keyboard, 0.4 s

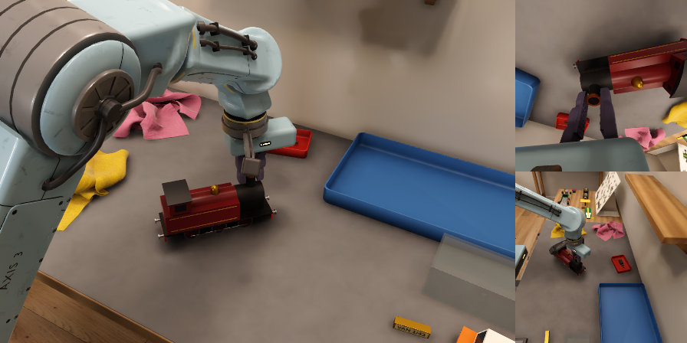R -11 462 581, 0 100 0, -94 0 -33, 18. Base. Camera 563, 1 62 79, 100 -2 0

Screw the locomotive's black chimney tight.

> d1 w7 e47 x18
